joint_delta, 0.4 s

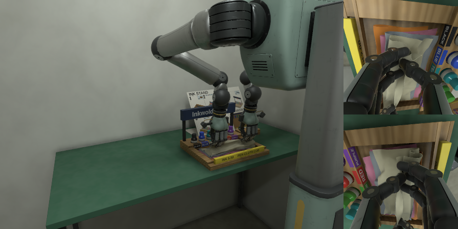R joints 83 23 -124 124 -63 -33 7, 342 -108 76, 14 1 -99, -99 0 -14, 0, tips 0 1 141, 23 3 144, 0 15 148, -23 4 144. L joints 85 14 -124 119 -62 -29 12, 352 67 77, 14 0 -99, 99 -1 14, 0, tips 0 7 145, 23 5 144, 0 -9 149, -23 1 144. Torso joints 850. Base. Camera -445 653 490, 88 -40 -26, -42 -91 -3

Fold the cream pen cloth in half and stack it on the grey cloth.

R503501502488504493488500t500507496i500501500m500488496r500499500 L502506500482509493476500t500485492i500501499m500515494r500502499 B500500500
